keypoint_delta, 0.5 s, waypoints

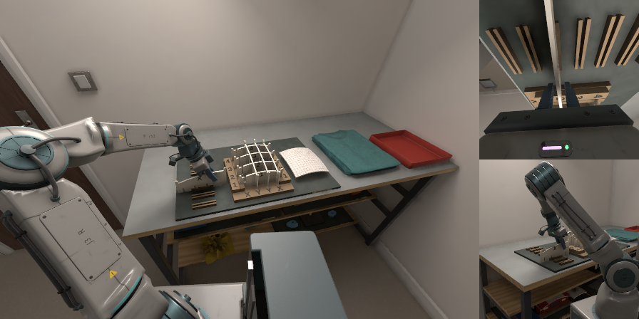R -105 520 531, 40 91 9, -23 0 97, 22. Base. Head -93 39. Camera 593, 0 63 77, 100 0 0

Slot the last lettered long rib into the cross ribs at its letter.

R500500500495500521505500479 B500500500
